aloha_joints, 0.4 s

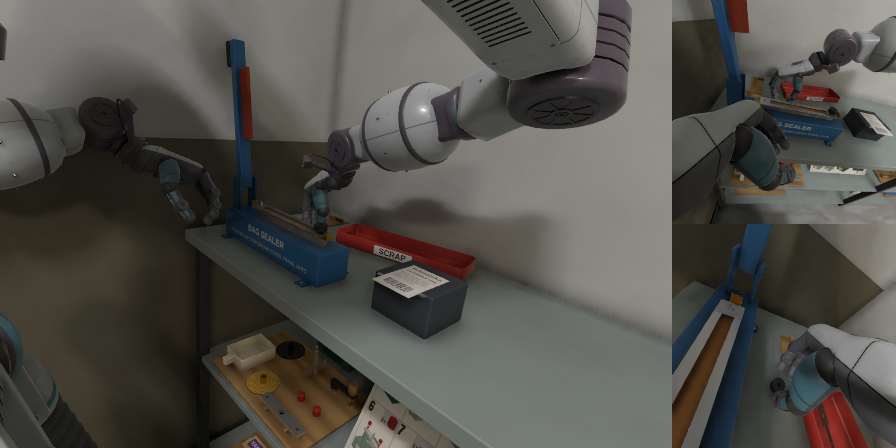R joints 84 12 -105 89 62 -37 19, 585 244 43, 0 0 -100, 35 94 0, 34, tips 21 30 153, 34 85 155, 10 85 155. L joints -32 15 30 140 66 -66 18, 293 273 107, 6 -71 -70, -98 -19 11, 30, tips 21 -33 153, 30 -83 155, 6 -83 155. Torso joints 554. Base. Camera -27 -439 334, 68 68 -29, 72 -68 10
[-0.559, 0.254, 0.527, 2.443, 1.154, -1.145, 0.318, 0.25, 0.021, -0.033, 0.153, 0.030, -0.083, 0.155, 0.006, -0.083, 0.155, 1.472, 0.216, -1.829, 1.561, 1.082, -0.637, 0.337, 0.29, 0.021, 0.030, 0.153, 0.034, 0.085, 0.155, 0.010, 0.085, 0.155, 0.554, 0.000, 0.000, 0.000]

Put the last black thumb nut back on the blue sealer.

[-0.559, 0.254, 0.527, 2.443, 1.154, -1.145, 0.318, 0.26, 0.022, -0.033, 0.153, 0.030, -0.083, 0.155, 0.006, -0.083, 0.155, 1.464, 0.212, -1.829, 1.553, 1.074, -0.633, 0.339, 0.28, 0.021, 0.030, 0.153, 0.034, 0.085, 0.155, 0.010, 0.085, 0.155, 0.554, 0.000, 0.000, 0.000]
